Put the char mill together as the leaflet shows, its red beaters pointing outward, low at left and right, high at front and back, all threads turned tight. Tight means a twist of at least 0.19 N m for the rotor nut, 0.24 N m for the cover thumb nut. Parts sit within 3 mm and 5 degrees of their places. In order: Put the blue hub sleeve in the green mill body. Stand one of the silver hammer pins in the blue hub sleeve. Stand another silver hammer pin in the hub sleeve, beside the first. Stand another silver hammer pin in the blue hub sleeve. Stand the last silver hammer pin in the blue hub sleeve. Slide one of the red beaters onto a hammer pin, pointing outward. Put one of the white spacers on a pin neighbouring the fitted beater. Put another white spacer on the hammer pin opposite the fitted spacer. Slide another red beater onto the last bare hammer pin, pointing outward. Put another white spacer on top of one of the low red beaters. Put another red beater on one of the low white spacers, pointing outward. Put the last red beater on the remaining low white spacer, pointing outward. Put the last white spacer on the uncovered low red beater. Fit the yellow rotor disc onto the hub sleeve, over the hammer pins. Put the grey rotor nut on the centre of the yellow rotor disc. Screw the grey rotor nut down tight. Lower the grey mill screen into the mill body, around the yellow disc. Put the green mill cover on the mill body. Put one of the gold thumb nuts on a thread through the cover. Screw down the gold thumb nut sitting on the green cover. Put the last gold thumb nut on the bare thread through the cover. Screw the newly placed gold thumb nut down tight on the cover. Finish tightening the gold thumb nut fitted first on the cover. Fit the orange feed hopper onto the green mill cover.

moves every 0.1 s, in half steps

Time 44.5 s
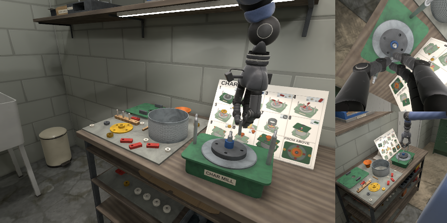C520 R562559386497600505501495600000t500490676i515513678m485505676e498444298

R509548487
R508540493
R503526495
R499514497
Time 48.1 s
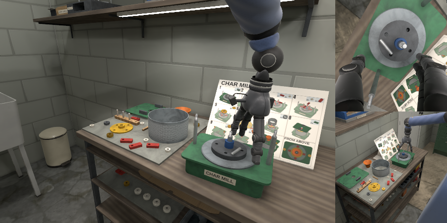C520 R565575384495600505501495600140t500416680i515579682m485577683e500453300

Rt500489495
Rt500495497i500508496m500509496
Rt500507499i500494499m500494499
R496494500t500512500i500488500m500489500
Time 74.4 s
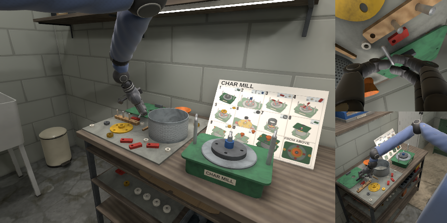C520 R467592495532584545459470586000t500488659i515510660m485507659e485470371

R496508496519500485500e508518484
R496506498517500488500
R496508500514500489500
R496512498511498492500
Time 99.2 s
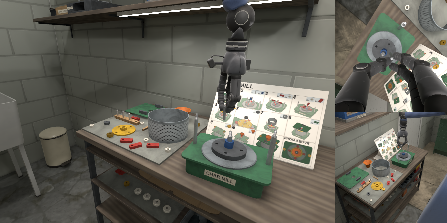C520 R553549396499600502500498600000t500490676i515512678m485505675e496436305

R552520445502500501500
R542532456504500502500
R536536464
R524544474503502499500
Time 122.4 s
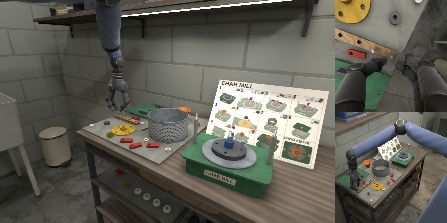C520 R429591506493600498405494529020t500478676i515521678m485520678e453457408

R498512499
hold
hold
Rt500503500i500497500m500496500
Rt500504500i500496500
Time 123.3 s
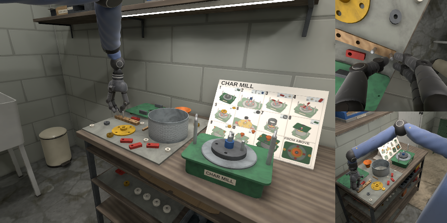C520 R429592506493600499405494530009t500484676i515515678m485515678e453459409

Rt500504500i500496500m500495500
Rt500504500i500496500m500495500
Rt500504500i500499500m500495500
Rt500501500m500499500
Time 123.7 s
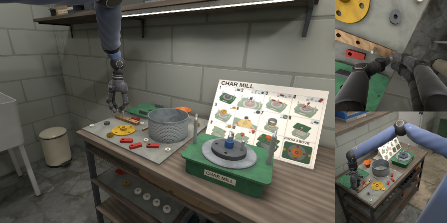C520 R429592506493600499405494530001t500488677i515513678m485509678e453459409

Rt500503498i500496498m500498499
Rt500506497i500492497m500496498
Rt500508496i500492497m500495497
R497494501t500508497i500491497
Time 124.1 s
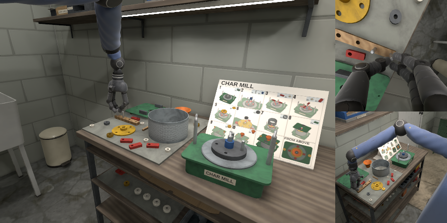C520 R429592506493600498405494530000t500489676i515513678m485505676e453459409

R497490501
R498482499
R499474497500498500500e495482502
R503462495501496498500m500498500
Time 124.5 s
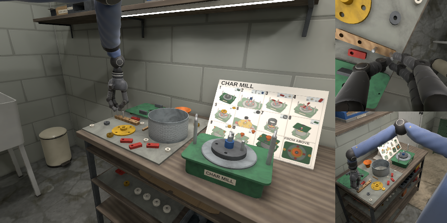C520 R429589506493600498405494529000t500490676i515513678m485504675e453456408

R506454487502496496500
R515450479500492496500
R526446470501488494500
R536444460502484492500
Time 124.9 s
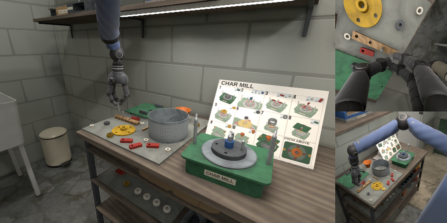C520 R433579501497600499403497523000t500490676i515513678m485504676e456446403

R544444448501480494500
R554448437500476496500e530444444
R565452427499472497500i500490496e535446435
R574458418498470499500e541454427
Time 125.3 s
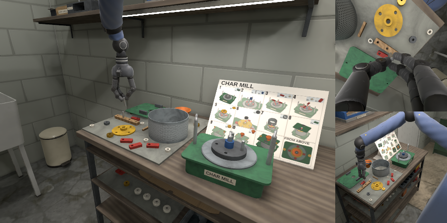C520 R445568488500600501400500505000t500490676i515513678m485504676e464433390

R576464415499468502500e542458420
R579466412498466499500
R579466412498466499500
R579466412498466499500e545484410
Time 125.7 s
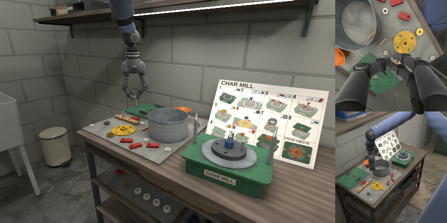C520 R463560469500600501402500480000t500490676i515513678m485504676e473423370

R580468410498466499500e545496409
R580468410498466499500e541498409
R580466410498466499500e539504408
R579466412498466499500e537508407
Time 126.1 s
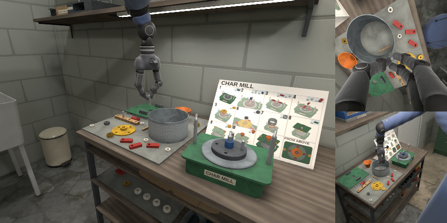C520 R481554450500600501411501455000t500490676i515513678m485504676e482422348

R579468412498466499500e535514408
R579468412498466499500
R579468412498466499500
R578466411498466499500e519508418
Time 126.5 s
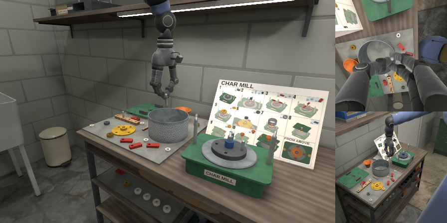C520 R500547430500600501425500433000t500490676i515513678m485504676e488421327

R578468411498466499500e518514419
R579476412498466499500
R576486415496468498500
R571500419497470496500
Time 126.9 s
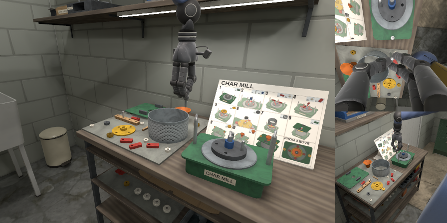C520 R518543411499600500445500417000t500490676i515513678m485504676e490422310

R569514425499470497500e514534445
R566530426496470498500e517544457
R563546428495472497500e513534478
R555556438493476496500e512532490
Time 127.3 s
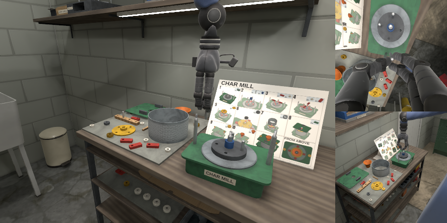C520 R533550395500600499465499406000t500490676i515513678m485504676e493428300

R546560447493480496500e519556489
R537560456493484496500e519558494
R532556462495486497500
R522544473496488498500
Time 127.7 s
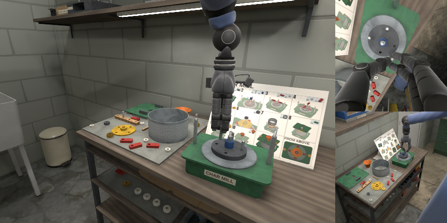C520 R543563385501600494478495403000t500490676i515513678m485504676e496437298

R515532479498492499500
R509520487499494497500
R504510491e506524496
R499502497e505522498
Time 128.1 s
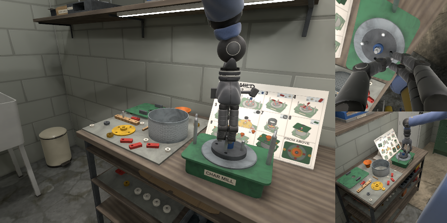C520 R546569381502600493482494402000t500490676i515513678m485504676e497441297

hold
hold
hold
hold
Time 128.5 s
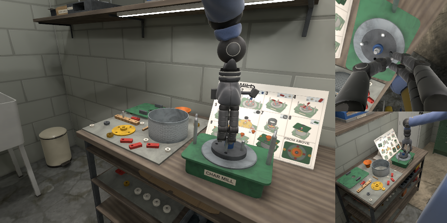C520 R546569381502600494482494402000t500490676i515513678m485504676e497442296

Rt500506498i500489496
hold
hold
R497500501495500497500
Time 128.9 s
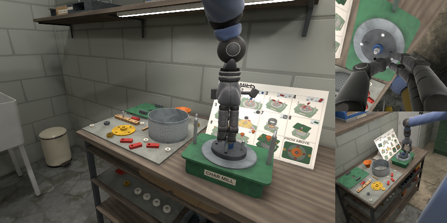C520 R546569381502600494482494402000t500489676i515512678m485504676e497442296

R497502501488500496500
R496502503
R496500503
R496500498
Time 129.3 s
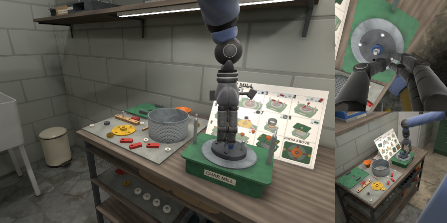C520 R546570381504599488482489402000t500489676i515512678m485504676e497442301

R496500498
R497502501
R497502501
R497504501
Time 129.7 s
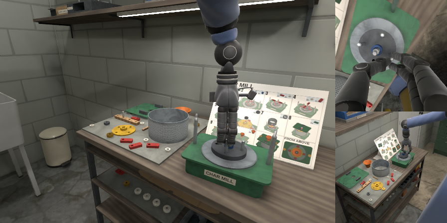C520 R546571381504599488482489402000t500489676i515512678m485504676e497442301

R497508501
R498512499
R498510499
R496506500
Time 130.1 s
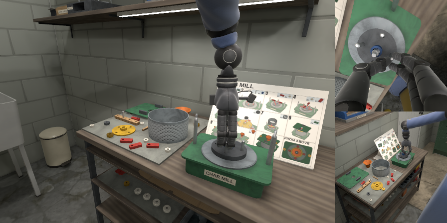C520 R546574381504599488482489402000t500489676i515512678m485504676e498444302

R496502500
hold
hold
R497500501t500503499i500495498
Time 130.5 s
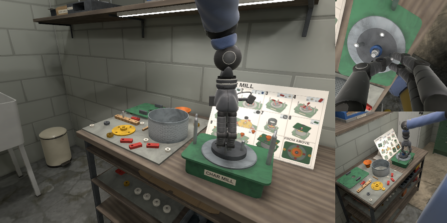C520 R546575381504599489482489402000t500489676i515512678m485504676e498444302

Rt500500501i500499500m500499500
Rt500498500i500501500m500502500
Rt500497500i500503500m500503500
Rt500496499i500504499m500505500
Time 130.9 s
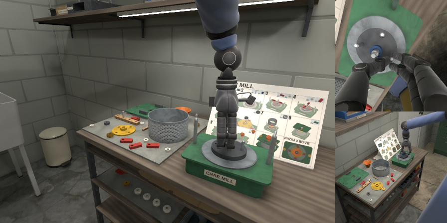C520 R546575381504599488482489402001t500487676i515515678m485506676e498444302

Rt500492500i500508500m500511501
Rt500492500m500512502
Ri500503500m500510501
Rm500506501
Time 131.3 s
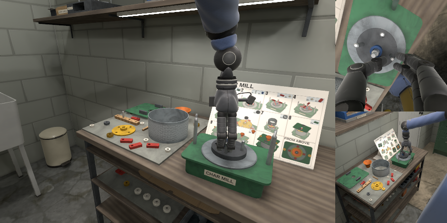C520 R546575381504599489482489402018t500479676i515521678m485518677e498444302

Rm500504501
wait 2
R496494500
R496490500
R497484501
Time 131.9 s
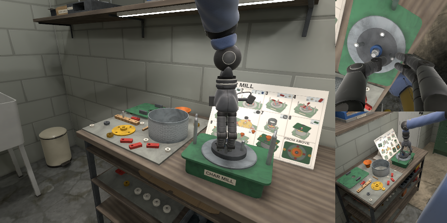C520 R546575381504599489482489402020t500478676i515521678m485520678e498444301

R494476504
R488468510
R480460517
R471450526
